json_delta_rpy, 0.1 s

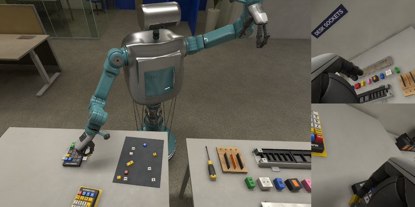R 412 -498 70, 1 0 -100, 20 -98 0, 3, tips 15 33 123, 16 59 124, 7 44 63. L 397 320 530, 0 0 -100, -100 0 0, 96, tips 15 12 123, 21 -106 124, 4 -106 125. Base. Camera 939 -332 819, -69 26 -68, 35 94 0

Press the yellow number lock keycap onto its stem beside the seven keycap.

{"right": {"position": {"x": -6.8, "y": -9.6, "z": -0.6}, "rotation": {"roll": 0.1, "pitch": 0.3, "yaw": -6.3}, "grip": 0.00}}
